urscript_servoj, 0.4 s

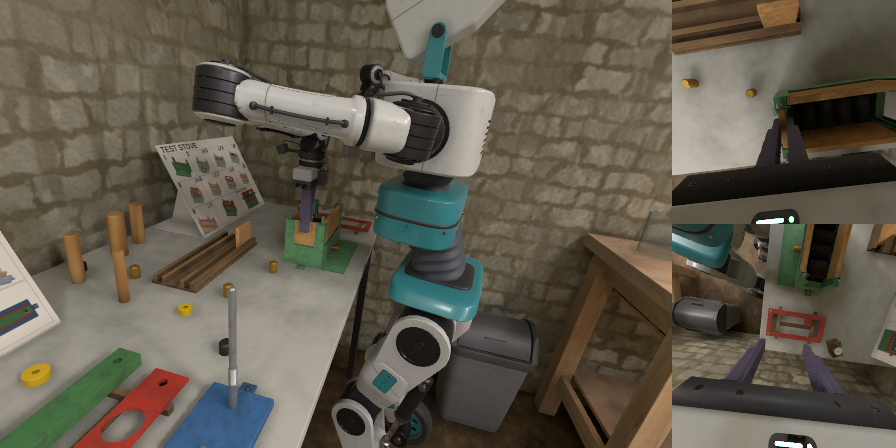R joints 135 66 -111 128 -64 95 -42, 320 -265 272, 0 0 -100, 98 21 0, 68. L joints 97 34 -102 129 -91 80 107, 315 102 114, 1 0 -100, 21 -98 0, 11. Torso joints 374. Base. Camera -88 821 430, 38 -86 -34, -90 -43 10
servoj([2.3508, 1.1444, -1.9355, 2.2403, -1.1110, 1.6619, -0.7264]) # right
rq_move(119) # right
servoj([1.6885, 0.5894, -1.7838, 2.2496, -1.5923, 1.3974, 1.8619]) # left
rq_move(233) # left
set_torso([0.374])
set_base([0.000, 0.000, 0.0000])

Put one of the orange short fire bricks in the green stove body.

servoj([1.6864, 0.5895, -1.7849, 2.2493, -1.5961, 1.3956, 1.8619]) # left
rq_move(212) # left
set_base([0.000, 0.000, -0.0001])
